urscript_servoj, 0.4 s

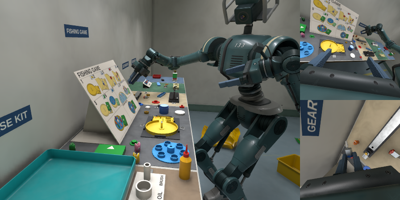R joints 54 55 -47 107 -135 81 113, 567 -315 122, 62 -9 -78, -76 -32 -56, 18. L joints -4 37 42 143 -77 85 -2, 325 239 237, 54 -76 -36, -72 -64 27, 110. Torso joints 310. Base. Camera 832 844 374, -30 -90 -30, -95 31 1
servoj([0.9463, 0.9641, -0.8225, 1.8656, -2.3479, 1.4120, 1.9679]) # right
rq_move(212) # right
servoj([-0.0772, 0.6542, 0.7383, 2.4883, -1.3473, 1.4781, -0.0419]) # left
rq_move(0) # left
set_torso([0.310])
set_base([0.000, 0.000, 0.0000])

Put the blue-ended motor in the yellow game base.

servoj([0.9221, 0.9797, -0.8186, 1.9761, -2.4123, 1.3563, 1.9817]) # right
rq_move(233) # right
set_base([0.000, 0.000, 0.0001])
